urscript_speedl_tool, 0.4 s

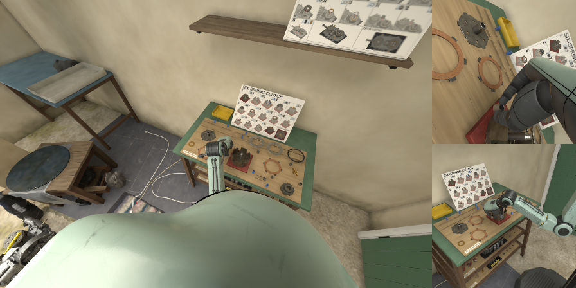R 74 748 483, 37 93 1, 8 -4 100, 3, tips 19 40 149, 21 71 150, 8 53 79, -13 50 70. Base. Camera 834, 0 81 59, 100 -1 0

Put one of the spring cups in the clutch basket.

speedl(in_tool([-0.164, -0.007, -0.056, -0.05, -0.01, -0.14]), a=5)
rq_move(255)
set_thumb([0.000, 0.000, 0.000])
set_index([0.000, 0.000, 0.000])
set_middle([0.000, 0.000, 0.000])
set_ring([0.000, 0.000, 0.000])
set_base([0.000, 0.000, 0.000])
